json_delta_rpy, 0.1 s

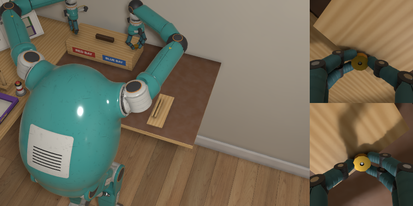R 568 -47 103, 0 -1 -100, 79 -61 0, 17, tips 0 -18 145, 12 17 147, -12 14 146. L 567 301 101, 0 0 -100, -74 -68 0, 16, tips 0 17 144, 12 -15 145, -12 -18 146. Base. Camera -805 -577 1349, 63 19 -75, 33 -94 4

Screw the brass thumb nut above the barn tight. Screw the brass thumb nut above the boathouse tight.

{"right": {"position": {"x": 0.8, "y": 0.6, "z": 0.8}, "rotation": {"roll": -0.2, "pitch": 0.0, "yaw": -12.5}, "grip": 0.01}, "left": {"position": {"x": -0.1, "y": 0.4, "z": -0.1}, "rotation": {"roll": -0.4, "pitch": 0.1, "yaw": -12.5}, "grip": 0.01}}
